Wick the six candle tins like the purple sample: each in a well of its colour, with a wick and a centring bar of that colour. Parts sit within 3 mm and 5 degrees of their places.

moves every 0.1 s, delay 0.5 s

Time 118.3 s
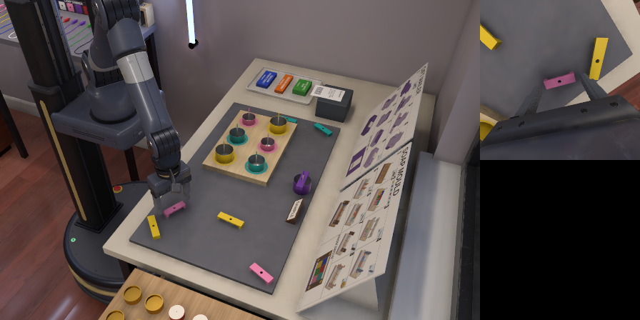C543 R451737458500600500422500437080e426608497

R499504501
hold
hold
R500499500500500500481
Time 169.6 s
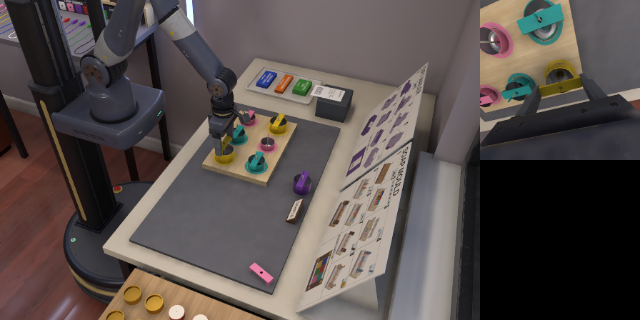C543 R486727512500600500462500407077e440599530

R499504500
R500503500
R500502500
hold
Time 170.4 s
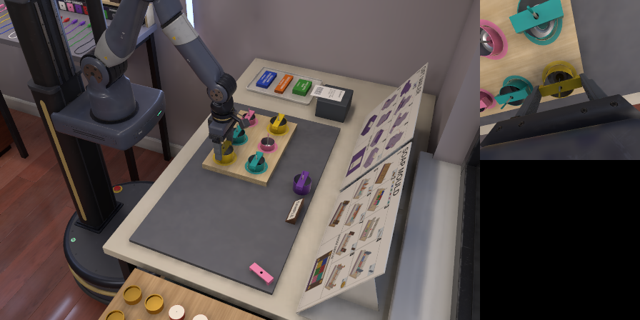C543 R486731511500600500462500407077e443601529

hold
hold
hold
R499494500
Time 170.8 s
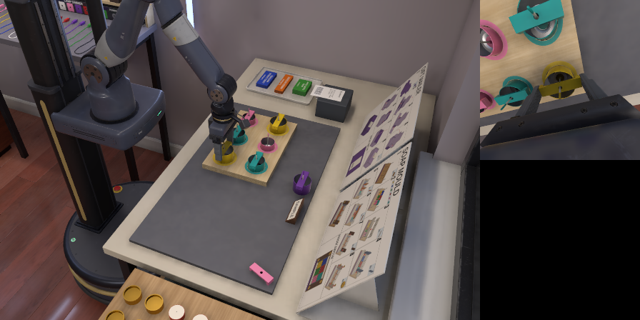C543 R486731511500600500462500407086e443602529

R499487500
R499477500
R499470500
R499467500
R499468500
R499475500
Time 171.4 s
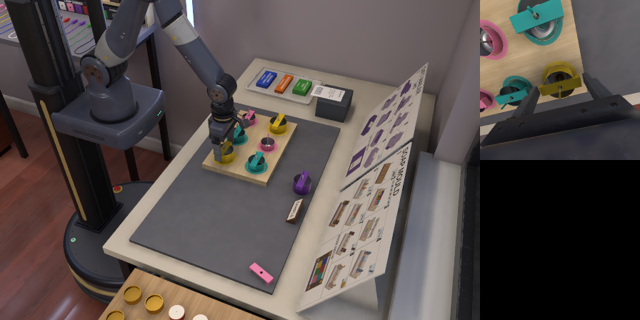C543 R486730511500600500462500407088e442601529

R499483500
R500492500
hold
hold
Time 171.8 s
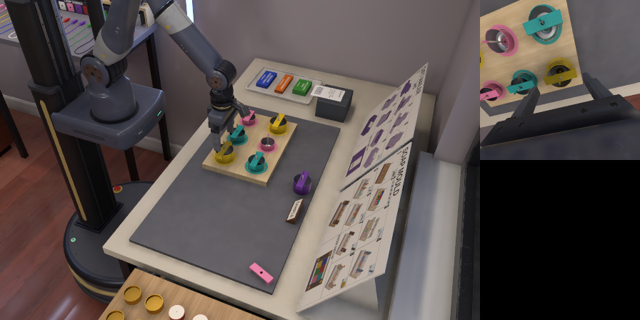C543 R486717511500600500462500407088e432594533

hold
R499499499
B500493500
B500481500
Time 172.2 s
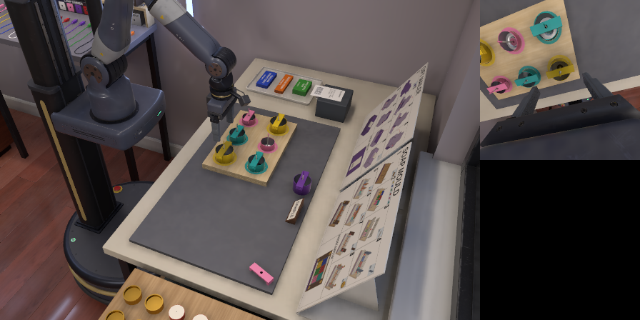C543 R486711511500600500462500407088e430593534

B499468500
B499457499
B499448499
B499442500
B499439500
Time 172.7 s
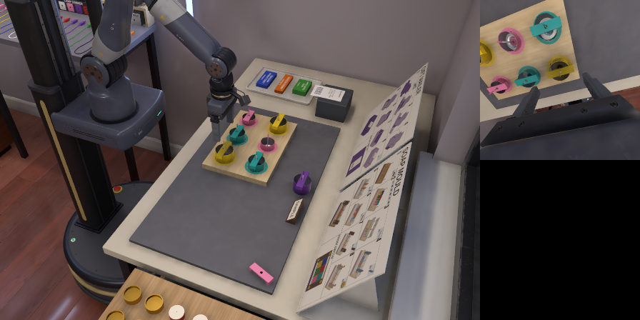C543 R486711511500600500462500407088e429593533

B499438499
B500441499
B500446500
R500500501 B499454500
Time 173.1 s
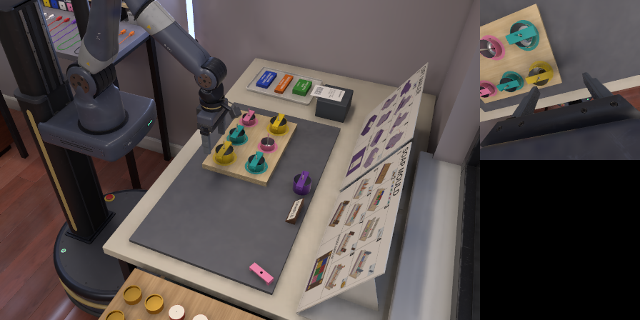C543 R477711491500600500462500407088e420593511

B499465500
B500477500
B500490500
hold
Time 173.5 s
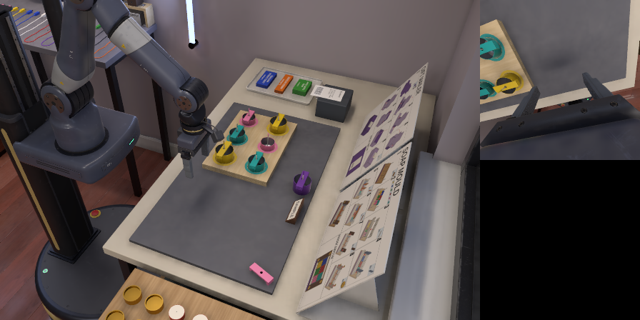C543 R467711466500600500462500407088e410593487

hold
hold
hold
R504493495500497500492
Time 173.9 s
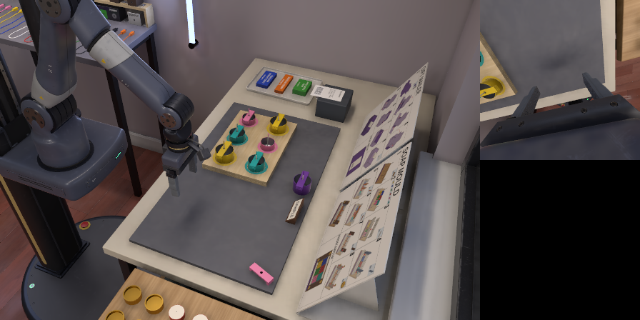C543 R461711454500600500462500407088e405593477

R510488489500492500500
R518492481500487500500
R524499475500484500500
R527505472500482499500
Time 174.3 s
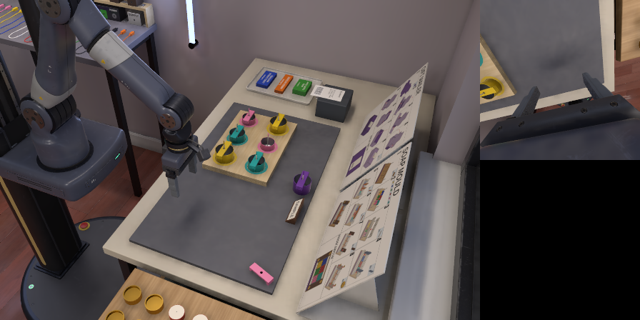C543 R461711454500600500462500407088e405593477

R527508473500481499500
R527510473499481499500
R527512472499482500500
R527512473500482500500
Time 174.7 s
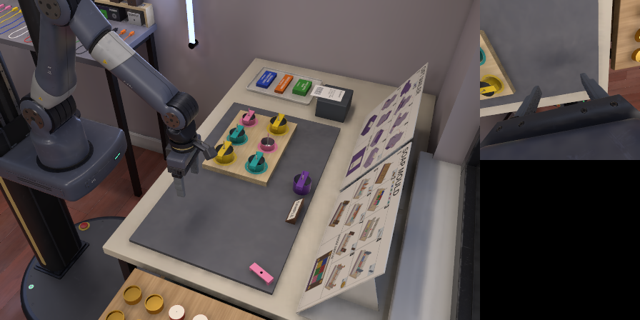C543 R466707450500600500473500404080e407594475

R527513473500481499500
R527514473500481499500
R526514474500482499500
R526514474499482499500
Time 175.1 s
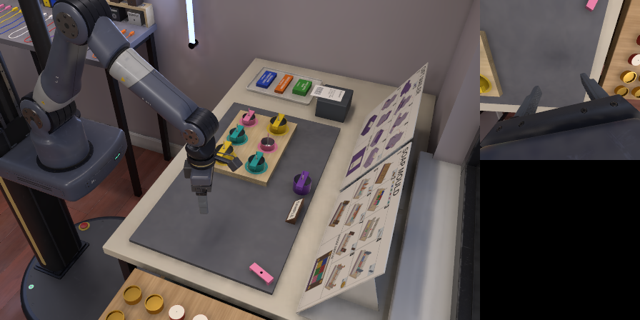C543 R478711438501600500500500400080e417602468

R526515473499482499500
R526518473500482499500
R525519474500483499500
R524521476500484499500
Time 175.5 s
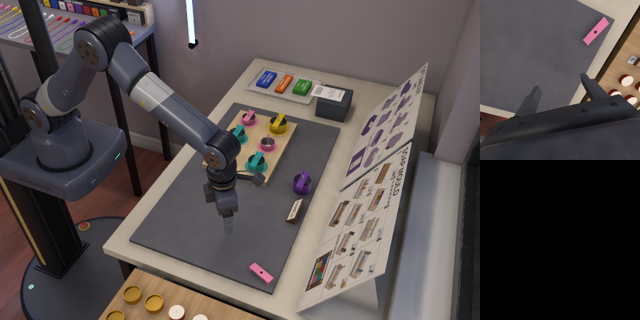C543 R492718425500600501532501405080e430617458

R522523478499485499500
R515522485499489499500
R508517492500494499500
R503509497
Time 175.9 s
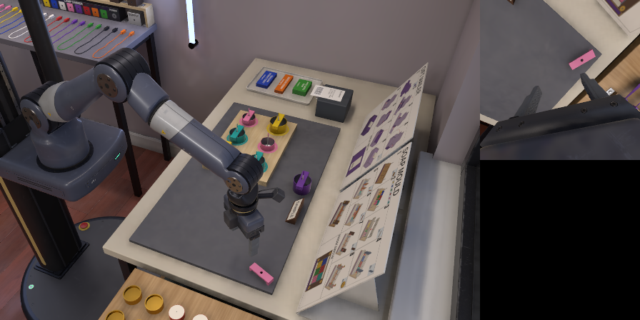C543 R504725413501600502556501417080e438634451

hold
R499499500499500500500
hold
hold
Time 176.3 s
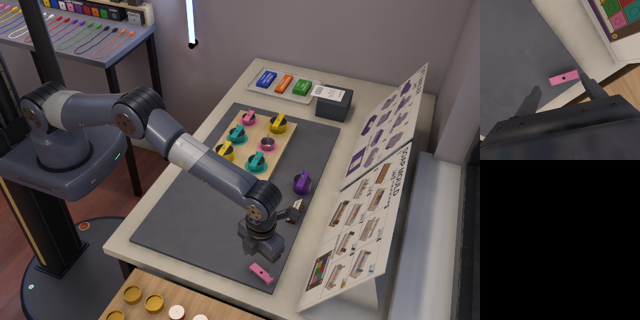C543 R512735405501600502571500430080e443651446

hold
hold
R500499501
hold
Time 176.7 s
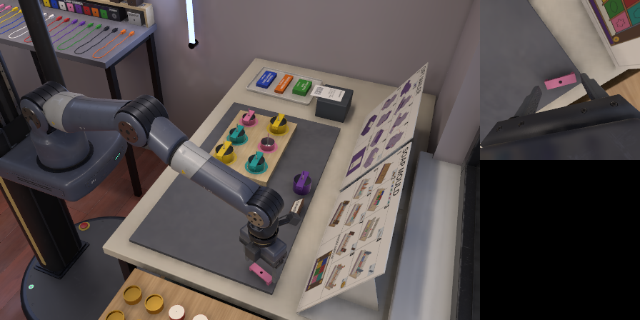C543 R513737405501600501572500430080e444651446

R499499501
hold
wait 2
R499504500
R498510499
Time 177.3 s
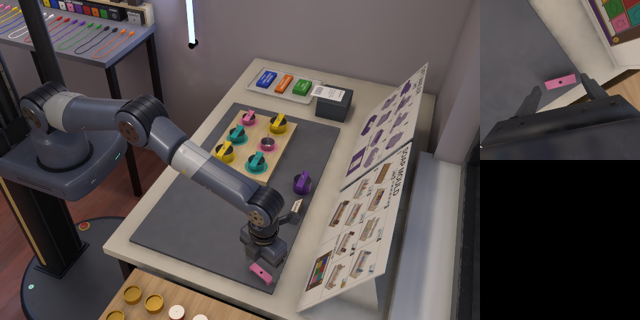C543 R513737405501600501572500430080e444651447

R498512499
R498510500
R499506500
R499504500
hold
